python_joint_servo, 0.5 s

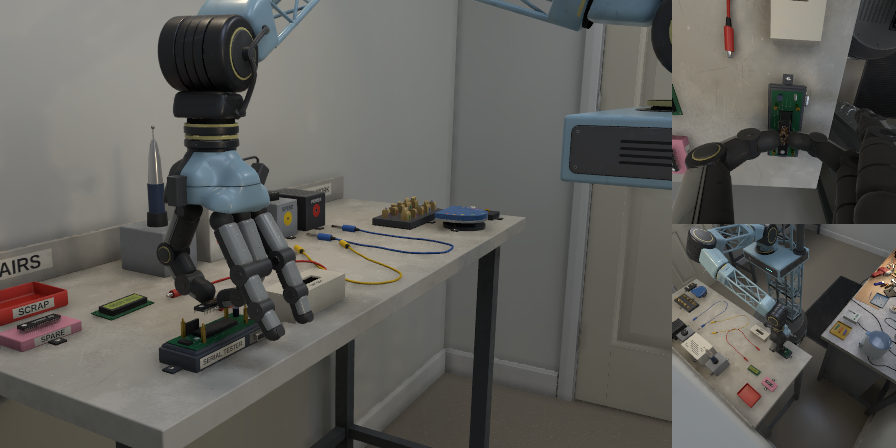R joints -8 69 66 104 106 -63 99, 477 522 58, 0 0 -100, -100 -9 0, 8, tips 0 -17 159, 30 100 175, 0 14 162, -30 103 174. Torso joints 555. Base. Camera -67 1050 306, 57 -80 -21, -82 -58 1
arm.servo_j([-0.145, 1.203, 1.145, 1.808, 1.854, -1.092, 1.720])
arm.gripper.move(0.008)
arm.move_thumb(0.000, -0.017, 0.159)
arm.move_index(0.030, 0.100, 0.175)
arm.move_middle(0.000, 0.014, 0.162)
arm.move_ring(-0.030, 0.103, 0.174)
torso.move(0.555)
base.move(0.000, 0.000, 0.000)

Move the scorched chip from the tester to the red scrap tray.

arm.servo_j([-0.130, 1.124, 1.165, 1.801, 1.763, -1.105, 1.481])
arm.gripper.move(0.000)
arm.move_thumb(0.000, 0.001, 0.146)
arm.move_middle(0.000, -0.016, 0.140)
arm.move_ring(-0.030, 0.108, 0.170)
